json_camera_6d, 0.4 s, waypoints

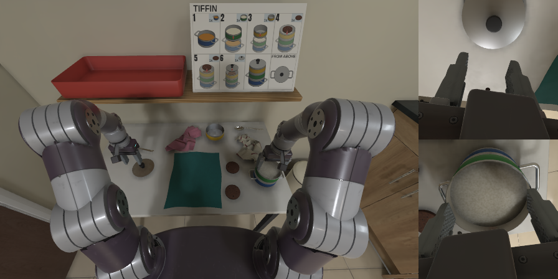R 270 120 695, 0 66 75, 100 1 0, 94. L -343 96 703, 0 68 74, 100 0 0, 50. Base. Head 0 48. Camera 702, 0 -67 -74
{"right": {"position": [0.270, 0.120, 0.695], "rotation": [0.008, -0.748, 0.664, 1.000, 0.007, -0.004], "gripper": 0.094}, "left": {"position": [-0.343, 0.096, 0.703], "rotation": [-0.002, -0.737, 0.676, 1.000, -0.005, -0.002], "gripper": 0.050}, "base": [0.000, 0.000, 0.000], "head": [-0.001, 0.838]}

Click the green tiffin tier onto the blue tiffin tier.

{"right": {"position": [0.269, 0.107, 0.681], "rotation": [0.000, -0.747, 0.665, 1.000, -0.006, -0.006], "gripper": 0.091}, "left": {"position": [-0.343, 0.095, 0.705], "rotation": [-0.002, -0.735, 0.678, 1.000, -0.004, -0.001], "gripper": 0.050}, "base": [0.000, 0.000, 0.000], "head": [-0.002, 0.838]}
